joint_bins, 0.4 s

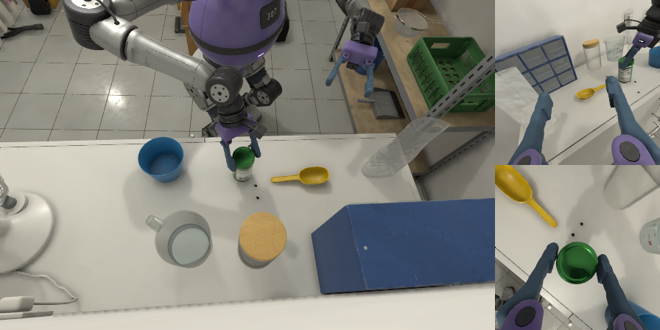R joints -31 100 24 108 -102 60 43, 488 -510 105, 43 -12 -90, -26 -97 1, 63. L joints 62 0 -57 77 -115 34 -12, 583 -202 215, 37 -91 -20, -93 -38 0, 90. Torso joints 160. Camera 696 -781 742, -26 37 -89, 75 66 5

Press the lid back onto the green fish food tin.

144 122 131 129 132 146 121 136 128 129 128 130 127 128 130 229 128
